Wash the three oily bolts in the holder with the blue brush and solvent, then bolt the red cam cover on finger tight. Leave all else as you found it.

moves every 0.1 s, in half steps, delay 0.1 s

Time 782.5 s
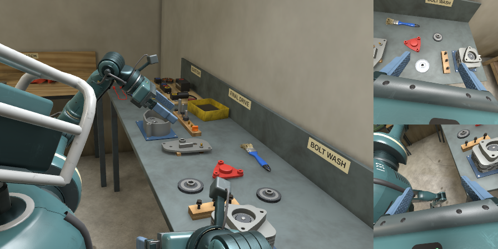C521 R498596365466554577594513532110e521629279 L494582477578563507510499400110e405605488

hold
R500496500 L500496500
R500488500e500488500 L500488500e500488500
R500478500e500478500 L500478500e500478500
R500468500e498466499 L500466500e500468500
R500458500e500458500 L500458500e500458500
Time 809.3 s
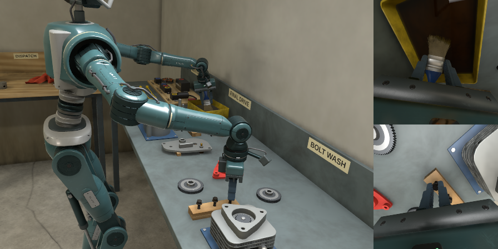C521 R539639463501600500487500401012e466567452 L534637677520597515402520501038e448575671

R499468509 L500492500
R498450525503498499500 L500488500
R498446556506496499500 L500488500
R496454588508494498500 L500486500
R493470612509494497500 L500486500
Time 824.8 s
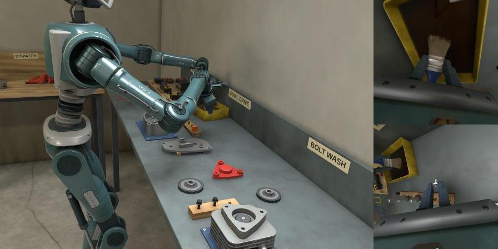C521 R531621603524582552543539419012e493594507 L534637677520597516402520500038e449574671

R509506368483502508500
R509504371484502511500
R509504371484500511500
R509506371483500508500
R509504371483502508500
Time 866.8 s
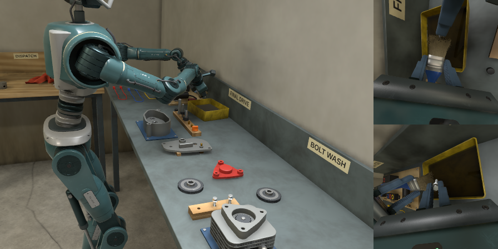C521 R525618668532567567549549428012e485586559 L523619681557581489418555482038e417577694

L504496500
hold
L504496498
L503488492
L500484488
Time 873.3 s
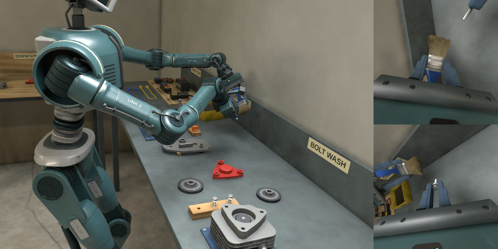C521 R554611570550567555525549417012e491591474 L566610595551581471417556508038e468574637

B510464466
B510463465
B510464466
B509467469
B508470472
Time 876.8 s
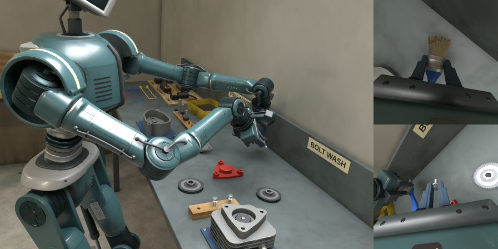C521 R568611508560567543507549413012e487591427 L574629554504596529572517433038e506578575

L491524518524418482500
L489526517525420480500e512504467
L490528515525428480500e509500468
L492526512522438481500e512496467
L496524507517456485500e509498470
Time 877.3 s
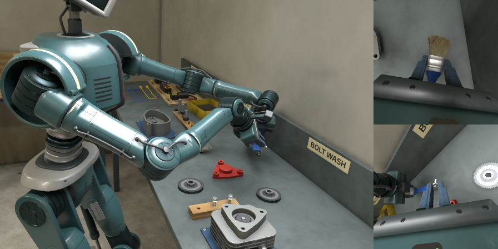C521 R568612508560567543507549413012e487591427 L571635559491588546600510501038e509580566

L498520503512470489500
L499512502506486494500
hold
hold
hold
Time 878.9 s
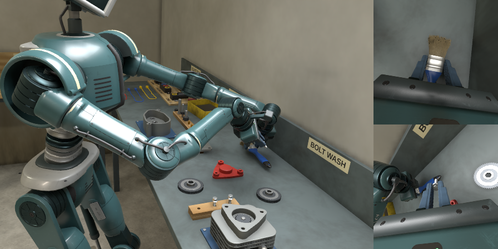C521 R568611508560567543507549413012e487591427 L572644561487585551597500525038e510581558

L503510499
L500512500
L500512500
L500512500
L500500500
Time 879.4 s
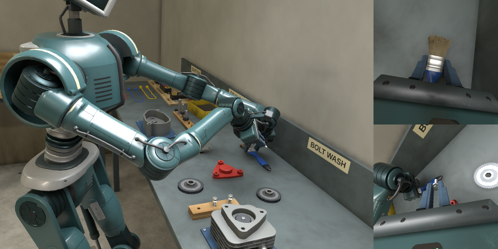C521 R568611508560567543507549413012e487591427 L572647561487585551597500525038e510582556

hold
hold
hold
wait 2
L502500501500500500514
hold
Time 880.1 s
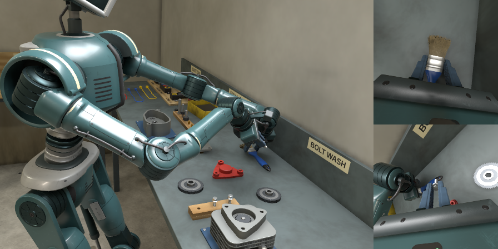C521 R568611508560567543507549413012e487591427 L572647561487585551597500525038e510582556

hold
hold
hold
R499500494 L500486500
R496498488498500499500 L499468497497504501500
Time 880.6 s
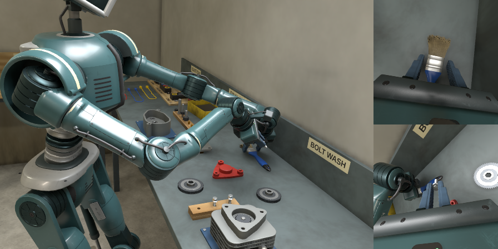C521 R568611508560567543507549413012e487591427 L572647561487585551597500525052e510582556

R493498477494500498500 L495460492488518507500
R492498469492500497500 L489462484476536515500
R492496461492500497500 L483468475468554520500
R488496452491502496500 L477474466463568521500
R486494444489502495500 L473484464461574520500
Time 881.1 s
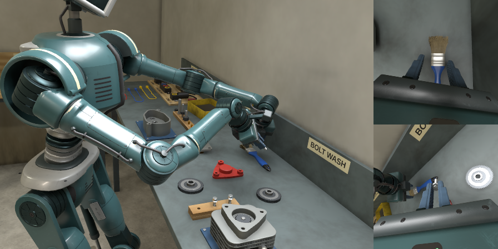C521 R566611501562568540508545411012e486591422 L570638558490591541599511500052e509579568

R483494437488500497500 L474488462461576516500
R484494433486500496500 L474492462462578511500
R482492432486500496500 L476494463463580505500
R481492433486502496500 L478496464466580502500
R482492432486502496500 L478496464466580497500
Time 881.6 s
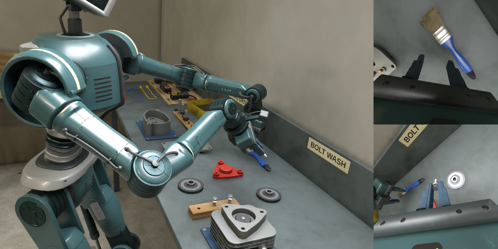C521 R562609485565569532509535407012e483591408 L563635548497599512573510432052e502579582

R483494430486502496500 L478496464468580491500
R484494433486500496500 L478496467469578485500
R482492432485500497500 L478496467471580482500
R482492432485500497500 L477498466472580477500
R483492430485502497500 L478498464472578473500
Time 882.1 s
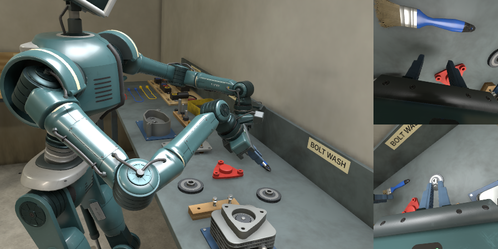C521 R558608469568570523509524403012e477590395 L557634540504599486516485402052e494580593

R483494430485502497500 L478496464474576467500
R484492433485500497500 L475496465476574463500
R483492437488500497500 L473496464478574460500
R485494443488502497500 L473496461479572455500
R486496448489502498500 L471494460477568450500
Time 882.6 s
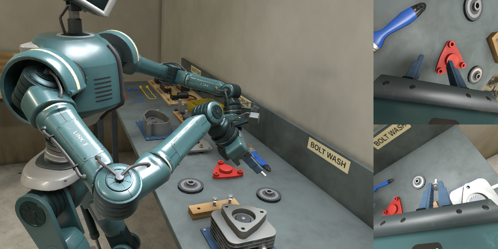C521 R553606451570571513508510401012e470587383 L551633530511590457445470422052e485581601

R489496457491500499500 L470496462482560450500
R491496466493500500500e485484476 L470496462484552454500
R493498474493500500500 L476496468488538464500
R496498483 L481498478492524476500
R498500492 L489498488497512486500
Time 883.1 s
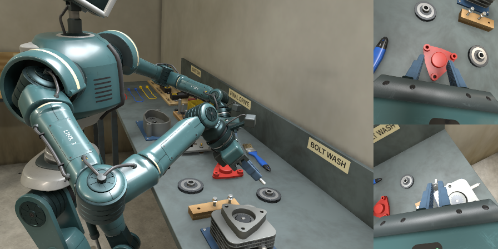C521 R550604438571570506508501400012e465583377 L543631519517573434405495470052e477583605

hold
L500500500500502500500
R500500500
hold
L501500498500500500508
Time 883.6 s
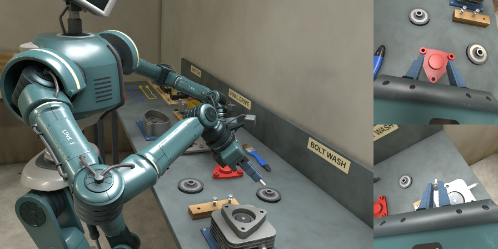C521 R550604437571570506508500400012e465583376 L541631518517571431403500476052e476584606

L501512491
L499524480
L497538475
L497544475
L497544482
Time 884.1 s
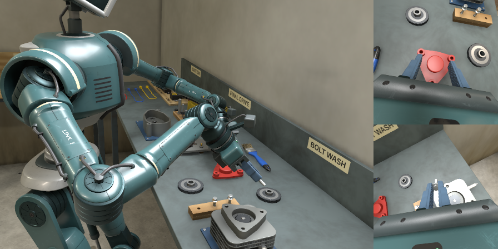C521 R550604437571570506508500400012e465583376 L541636515517571431403500476060e478586604

L500538493500498500500
L498524499
L499512502
hold
hold
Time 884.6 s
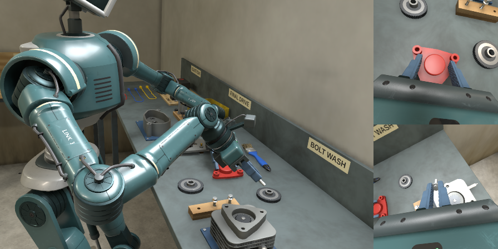C521 R550604437571570506508500400012e465583376 L541644512517571431403500475060e478590601

L500498500500500500460
L500498500500500500460
L500498500500500500460
L500500500500500500460
L500498500500500500490
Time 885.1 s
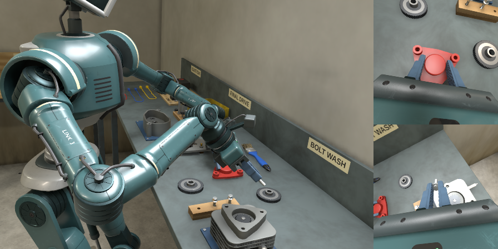C521 R550604437571570506508500400012e465583376 L541643512517571431403500475047e478590601

R498500492 L501486498500500500490
R496498483 L504470493500498500490
R494498472500498500500 L513450473500494500500
R494498465500496500500 L521434449502488501500
R491500451500496500500 L529426426502482501500
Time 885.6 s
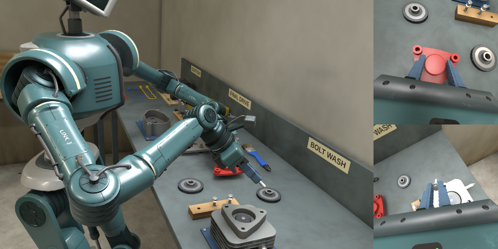C521 R549604434571571506508500400012e462582374 L542638510519571432404500474046e479589601

R489500443501494498500 L536426411502478501500
R487498435501494498500 L537426402502474501500
R486498429500494500500 L532428399500470500500
R485498426500494500500 L522432395500468500500
R486498425500494500500 L510440392500468500500
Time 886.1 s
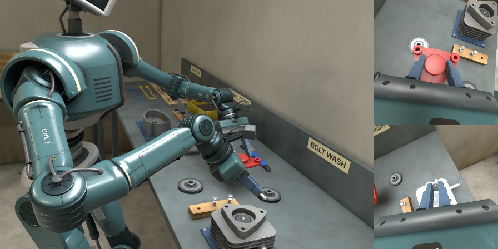C521 R546604419570570509513500401012e450579365 L550619488531573439411500455046e494590585

R486498425500494500500 L493454389498468499500
R486498425500494500500 L479466384498468499500
R487498432501494498500 L465480387497472498500
R488498438501494498500 L455492388497474498500
R490498446498496499500 L456514405497478498500
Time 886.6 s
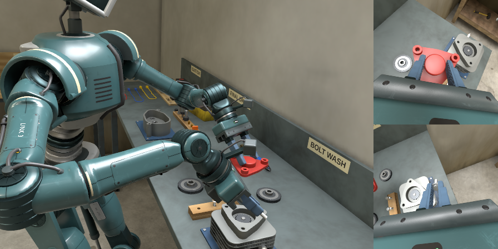C521 R543604400570570514519500402012e436572358 L547608458547572449427500432046e505593556

R492498457498496499500 L465530428499484497500
R493498470 L479538458498490499500
R494500480500498500500 L490534479e495506485
R498500489 L499522494500498500500e502496501
L500508500
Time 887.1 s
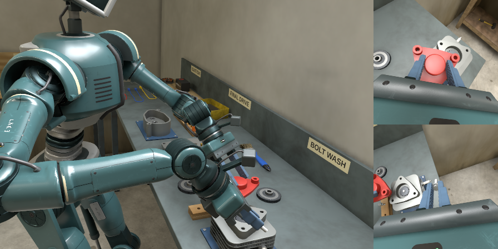C521 R540604390570570516522500402012e430569356 L539614442555571455436500423046e504597539

hold
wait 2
R500500500
L502498494
L502494475
L504490453500502500500e513472461
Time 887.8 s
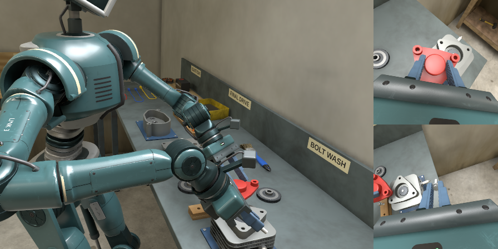C521 R540604389570570516522500402012e430568356 L539616442555571456437500422046e504596538

L506492435500504500500e516460449
L507496431e514456445
L505502437498504499500e506464449
L504510453e499480461
L503522473
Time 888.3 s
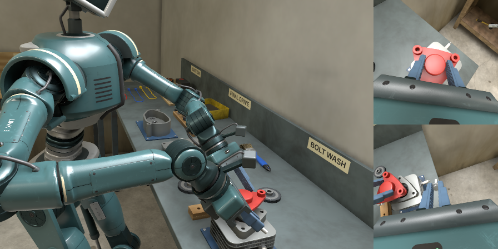C521 R540604389570570516522500402012e430569356 L541616426554571454435500424046e506587525

L500524488
L499514497
hold
hold
L500500500
L500502500
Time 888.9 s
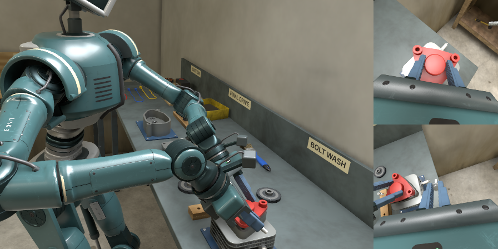C521 R540604389570570516522500402012e430568356 L541620422554571454435500424046e505588522

L498504499
L498504499
L500504500
L500506500
L499506502
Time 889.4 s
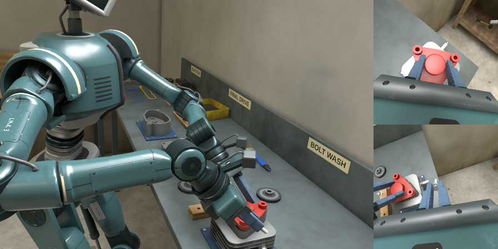C521 R540604389570570516522500402012e430568356 L541621422554571454435500424046e505588522

L499504502
L500504500
L500506500
L500506500
hold
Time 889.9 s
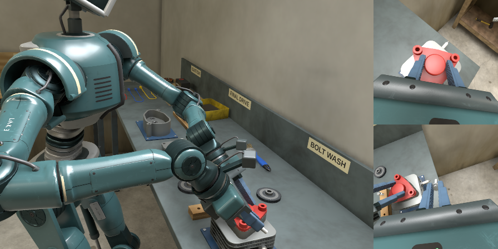C521 R540604389570570516522500402012e430568356 L541622422554571454435500424046e505589522

L500506500
hold
hold
L500500500500500500500
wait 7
L500500500500500500514
hold
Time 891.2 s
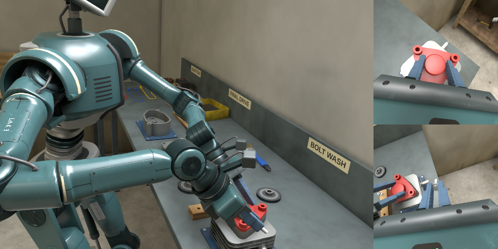C521 R540604389570570516522500402012e430568356 L541622422554570453435500424046e505589522

hold
hold
R499500502500498500500 L500498500
R503500509492492502500 L500490500e509484501
R507500519482482503500 L501478503502500501500e517468504
R512500534468468506500 L505468515e519468515
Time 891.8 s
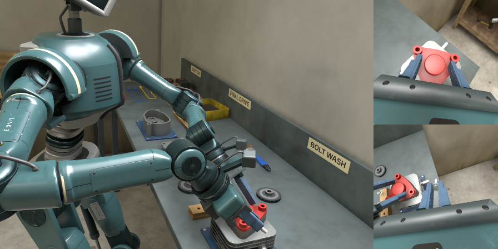C521 R540604389569570516524498403012e431569356 L541621422554570453435500424060e505588522

R513500539457454508500 L508462531
R515498543451444509500 L514462559
R513500542449436510500 L520464584
R512500541447430511500 L525468602
R511500538449428513500 L525470609
